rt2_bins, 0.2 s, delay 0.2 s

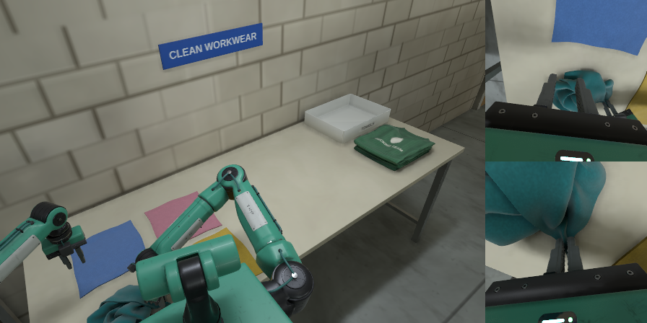R 399 36 16, -1 2 -100, 69 -72 -2, 6. L 570 231 199, -1 0 -100, 0 -100 0, 31. Base. Camera -287 86 1025, 70 -42 -58, -54 -84 -5

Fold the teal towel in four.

0 129 130 142 128 128 128 251 128 128 128 128 128 128 184 128 128 128
